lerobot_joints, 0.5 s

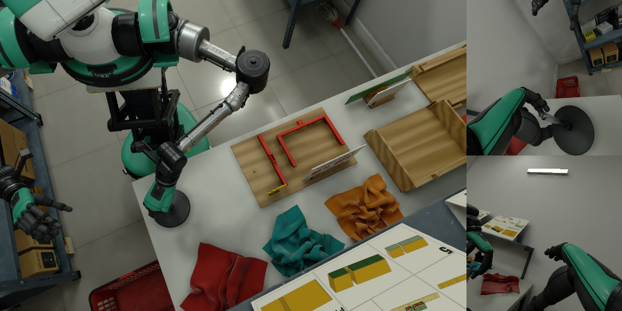R joints 70 67 -72 112 -135 -9 -131, 562 -95 1045, 42 74 -52, 54 26 80, 96, tips 15 -12 123, 21 106 124, 4 106 125, -13 107 122, -28 104 102. L joints 99 61 -91 111 81 -54 16, 525 154 953, 1 1 -100, -79 61 0, 27, tips 15 -26 124, 23 -67 126, 6 -68 125, -10 -40 66, -22 -39 59. Torso joints 231. Base. Camera 687 364 1791, -33 3 -94, 9 100 0
{"right_j1.pos": 69.7, "right_j2.pos": 67.2, "right_j3.pos": -72.5, "right_j4.pos": 111.9, "right_j5.pos": -135.0, "right_j6.pos": -9.3, "right_j7.pos": -131.2, "right_grip.pos": 100, "right_thumb_x.pos": 15.0, "right_thumb_y.pos": -12.0, "right_thumb_z.pos": 123.1, "right_index_x.pos": 21.1, "right_index_y.pos": 105.7, "right_index_z.pos": 124.2, "right_middle_x.pos": 4.0, "right_middle_y.pos": 106.2, "right_middle_z.pos": 125.3, "right_ring_x.pos": -12.5, "right_ring_y.pos": 106.7, "right_ring_z.pos": 121.6, "right_little_x.pos": -28.1, "right_little_y.pos": 104.4, "right_little_z.pos": 102.2, "left_j1.pos": 99.0, "left_j2.pos": 60.9, "left_j3.pos": -90.9, "left_j4.pos": 111.2, "left_j5.pos": 80.6, "left_j6.pos": -53.9, "left_j7.pos": 15.6, "left_grip.pos": 28, "left_thumb_x.pos": 15.0, "left_thumb_y.pos": -25.9, "left_thumb_z.pos": 124.3, "left_index_x.pos": 23.3, "left_index_y.pos": -67.5, "left_index_z.pos": 125.6, "left_middle_x.pos": 6.0, "left_middle_y.pos": -67.9, "left_middle_z.pos": 125.3, "left_ring_x.pos": -9.9, "left_ring_y.pos": -40.1, "left_ring_z.pos": 65.7, "left_little_x.pos": -21.6, "left_little_y.pos": -39.3, "left_little_z.pos": 59.5, "t1.pos": 230.6, "forward.pos": 0.0, "left.pos": 0.0, "turn_left.pos": 0.0}

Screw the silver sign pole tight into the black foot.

{"right_j1.pos": 69.9, "right_j2.pos": 67.3, "right_j3.pos": -72.4, "right_j4.pos": 112.0, "right_j5.pos": -134.9, "right_j6.pos": -9.1, "right_j7.pos": -131.1, "right_grip.pos": 100, "right_thumb_x.pos": 14.9, "right_thumb_y.pos": -11.9, "right_thumb_z.pos": 123.1, "right_index_x.pos": 21.1, "right_index_y.pos": 105.6, "right_index_z.pos": 124.3, "right_middle_x.pos": 3.9, "right_middle_y.pos": 106.2, "right_middle_z.pos": 125.3, "right_ring_x.pos": -12.6, "right_ring_y.pos": 106.7, "right_ring_z.pos": 121.6, "right_little_x.pos": -28.2, "right_little_y.pos": 104.3, "right_little_z.pos": 102.2, "left_j1.pos": 101.0, "left_j2.pos": 49.0, "left_j3.pos": -92.8, "left_j4.pos": 115.8, "left_j5.pos": 54.1, "left_j6.pos": -86.7, "left_j7.pos": 88.3, "left_grip.pos": 26, "left_thumb_x.pos": 15.1, "left_thumb_y.pos": -28.8, "left_thumb_z.pos": 124.3, "left_index_x.pos": 23.4, "left_index_y.pos": -64.0, "left_index_z.pos": 125.6, "left_middle_x.pos": 6.0, "left_middle_y.pos": -64.8, "left_middle_z.pos": 125.3, "left_ring_x.pos": -9.9, "left_ring_y.pos": -40.0, "left_ring_z.pos": 65.9, "left_little_x.pos": -21.4, "left_little_y.pos": -39.4, "left_little_z.pos": 59.8, "t1.pos": 229.4, "forward.pos": 0.0, "left.pos": -0.1, "turn_left.pos": 0.0}
